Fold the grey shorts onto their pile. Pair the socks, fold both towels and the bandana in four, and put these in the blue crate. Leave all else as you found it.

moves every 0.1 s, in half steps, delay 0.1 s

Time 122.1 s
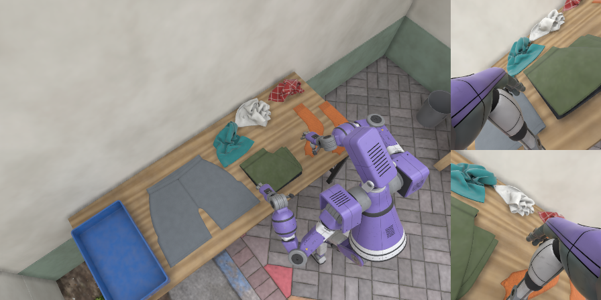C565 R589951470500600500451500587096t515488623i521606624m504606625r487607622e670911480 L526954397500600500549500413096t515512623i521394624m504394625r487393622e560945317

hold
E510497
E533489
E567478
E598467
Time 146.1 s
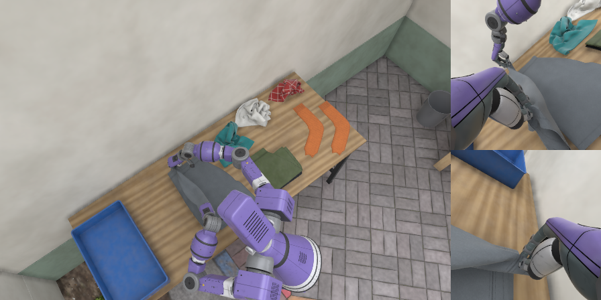C565 R397969449499600509402501480000t517545622i520560626m504556625r488551622e490912435 L450941370500600500542500409000t516455622i521443626m505448623r488450622e434930285

B478473500
B481477500
B486482500
B491488500
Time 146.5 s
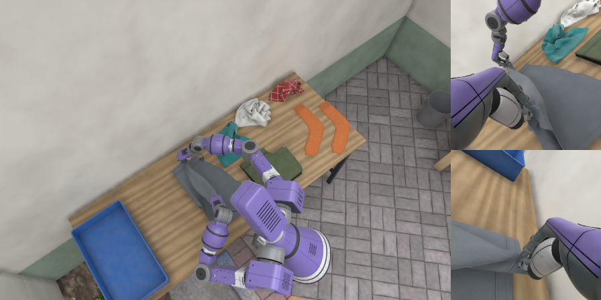C565 R409969458499600509402501480000t517545622i520560626m504556625r488551622e503912445 L462941379500600500542500409000t516455622i521443626m505448623r488450622e447930295

B496495499
hold
hold
hold
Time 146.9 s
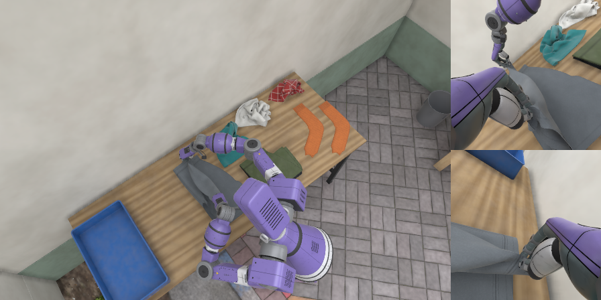C565 R411969459499600509402501480000t517545622i520560626m504556625r488551622e506912447 L464941381500600500542500409000t516455622i521443626m505448623r488450622e450930298

hold
hold
hold
hold
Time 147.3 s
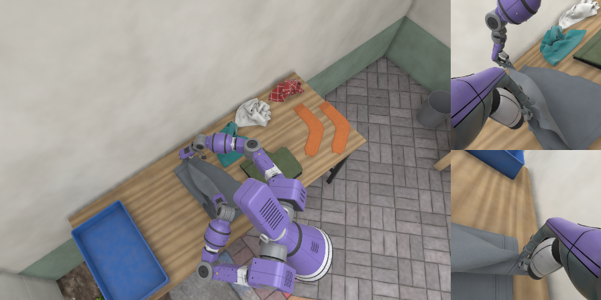C565 R411969460499600509402501480000t517545622i520560626m504556625r488551622e506912447 L464941381500600500542500409000t516455622i521443626m505448623r488450622e450930298

hold
hold
hold
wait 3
R500502500498500501500 L511502507e494488505
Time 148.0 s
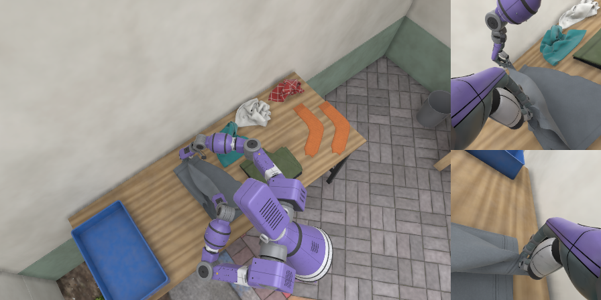C565 R411969460499600509402501480000t517545622i520560626m504556625r488551622e506912447 L464941381500600500542500409000t516455622i521443626m505448623r488450622e450930298

R500504500495502504500 L520508515498502501500e492476512
R503508503493502503500 L532512523498504504500e497484525
R503510503491502505500 L538516528498504504500e507496538
R503512500489502506500 L544522532497504505500
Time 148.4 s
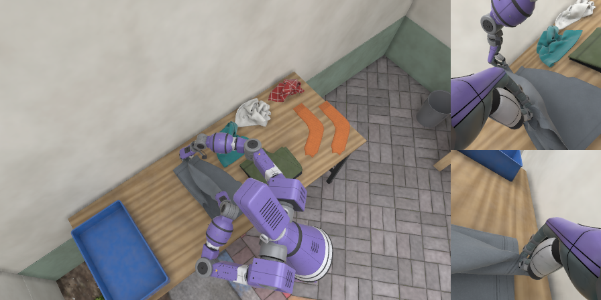C565 R411970460497600505402498481000t517545622i520560626m504556625r488551622e507913447 L469943384498600499540499409000t516455622i521443626m505448623r488450622e449927301

R503510503488502507500 L546524535497504505500
R503514503488502507500 L545528533497504505500e514498546
R503514503488504507500 L544530532497504505500e503478539
R503514503489504506500 L542530530495506504500e497462538
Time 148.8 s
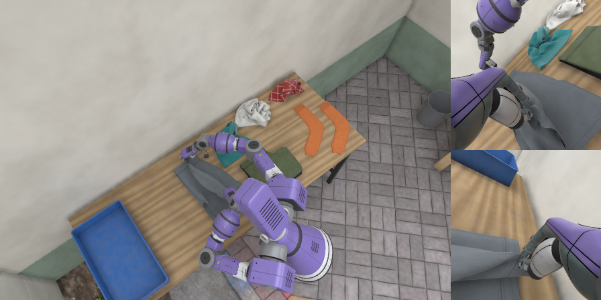C565 R411973460492600497402491483000t517545622i520560626m504556625r488551622e508916447 L479949392494600496538498407000t516455622i521443626m505448623r488450622e452927310

R504514505489502506500 L540532530495506504500e499460540
R505516503489502509500 L538536528495504507500e511476545
R505516503489502512500 L535538528493504511500
R507516505490502513500 L538542528490504510500
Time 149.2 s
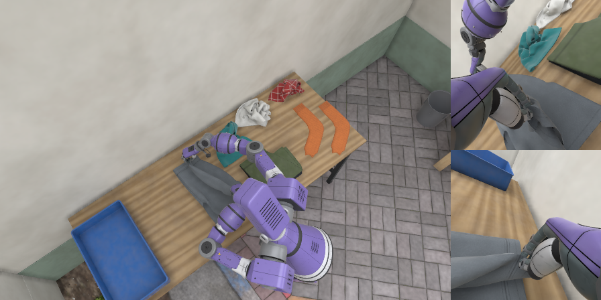C565 R412976460485598489402484486000t517545622i520560626m504556625r488551622e510919447 L487956398489599492535496406000t516455622i521443626m505448623r488450622e452920319

R508518507490502513500 L535544528489504512500e539522548
R509518508489502512500 L534548526490506513500e548542541
R508518507489502512500 L533550525490506513500e555554533
R508518507490502513500 L530550522492504512500e560554526
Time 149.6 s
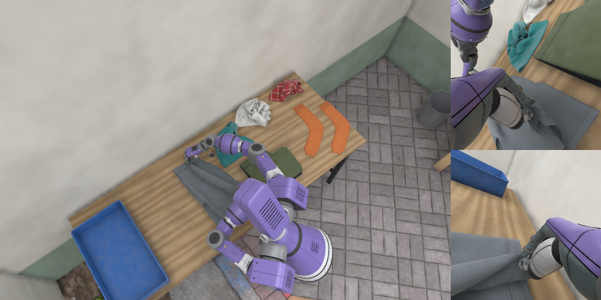C565 R413980461476595481404474489000t517545622i520560626m504557625r488551622e513924446 L494967403480597484532492406000t516455622i521442626m505448623r488450622e461925330

R509520508490504513500 L528552521492504512500e560554521
R508520507 L525554518493504508500e557554510
R508522504497500503500 L522554518e552554501
R507516505 L517550515e546548493
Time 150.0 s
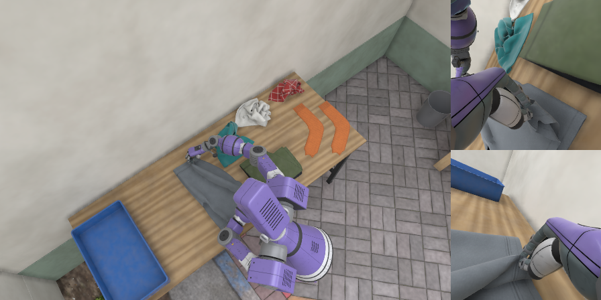C565 R415984462469592477406466492000t517545622i520560626m504557625r488551622e514928445 L500978408473594479530488406000t516455622i521442626m505448623r488450622e474936334

R505516503 L513542510e538540493
R503512503 L511532507e528528493
R503510503 L507522505e521520494
R501504502 L504512502
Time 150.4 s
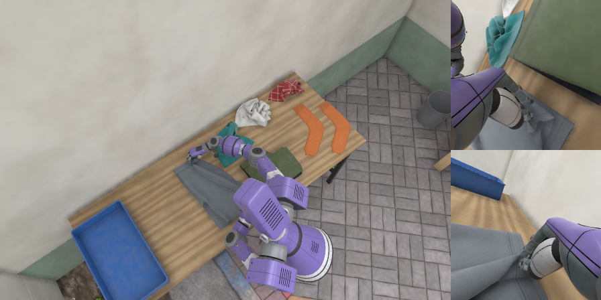C565 R416987463469592476406466492000t517545622i520560626m504557625r488551622e513930443 L503986410472594479530488405000t516455622i521442626m505448623r488450622e482945333

hold
hold
hold
Rt503527485i499475489m501489495 L498500501t504471484i498524489m500507497
R500500500t500513494i500484494m500495497r500503500 Lt501485493i499514494m500502499r499496500e509508498
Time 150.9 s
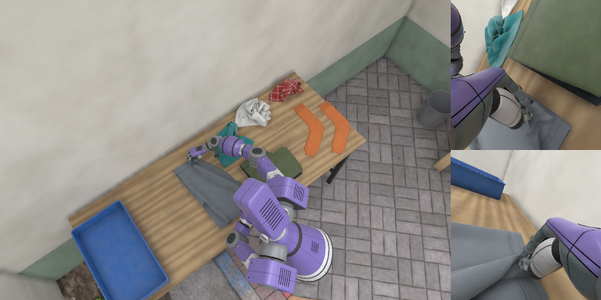C565 R416987463469592476406466492000t517545622i520560626m504557625r488551622e513930443 L503987410472594480530488405000t516455622i521442626m505448623r488450622e484946333

R502500499t498497501i500495498m500500499r500507500 L500500503t499503500i499503498m499496501r500492500e516514497
R504500499t497491502i498500499m500502500r500508500 L500500503t498508502i499500499m499495501r500492500e516512497
R506500501t497486502i499504499m500506500r500509500 L500500503t498515502i499495499m499489502r500491500e513508500
R504500502t498489502i499503500m500503501r500504500 L500498503t499512502i500497500m500492502r500496500e513508500
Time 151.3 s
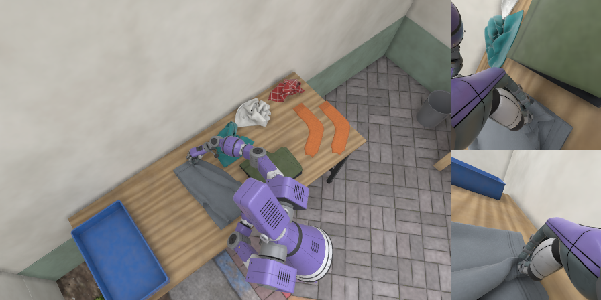C565 R417987463469592476406466492004t516539623i521558625m504558625r488558622e514930443 L503987410473594479530488405002t515460623i521442625m504444624r488443622e486948332

R504500502t499488501i500507500m500507500r500507500 L500498503t500510501i500492500m500491501r500492500e514510499
R507498502t500497500i500503500m500502500r500503500 Lt500502500i500497500m500498500r500496500e513510497
R507498502t500495500i501507500m500507500r500507500 L500498500t500506500i500493500m500494500r500492500
R507496502t501500500i500502500m500502500r500502500 L500496500503500497500t500502500i500498500m500499500r500497500e509510492
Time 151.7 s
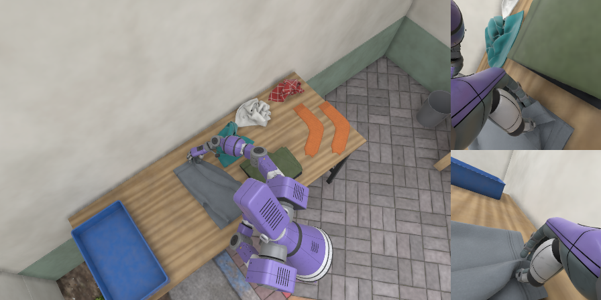C565 R418987464469592476406466492021t515528624i521564625m504564625r488565622e515930444 L503987411473594480530488405020t515471624i521436625m504435625r488436622e489950332

R505486503t500494500i500507500m500507500r500507500 L497484497508500491500t500507500i500493500m500493500r500493500
R507474505t500498500i500502500m500502500r500502500 L498470494512500483500t500502500i500498500m500498500r500498500
R509464505t500493500i500507500m500507500r500507500 L497458493515500480500t500507500i500493500m500493500r500493500
R511460504502500499500t500498500i500502500m500502500r500502500 L497454493515498480500t500502500i500498500m500498500r500498500e474500480
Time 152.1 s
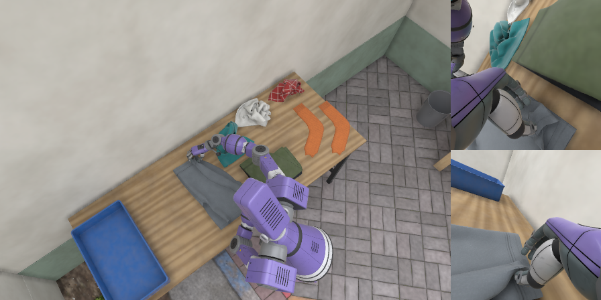C565 R419983464469592476406466492031t515524624i521570625m504570625r488570622e518928446 L503982410481597486529492405031t514476624i521430625m504430625r488430622e489952328

R513458507503502495500t500493500i500507500m500507500r500507500 L491456489513498484500t501507500i500493500m500493500r500493500e461490483
R518458509505506491500t500498500i500501500m500501500r500502500 L482462481510496487500t501502500i500499500m500498500r500498500e450484479
R526460507507508487500t500493500i500506500m500506500r500507500 L462464466508496488500t500507500i500494500m500493500r500493500e431474466
R535462505510508484500t500498500i500501500m500501500r500501500 L445466452507496489500t500502500i500499500m500499500r500498500e410462449
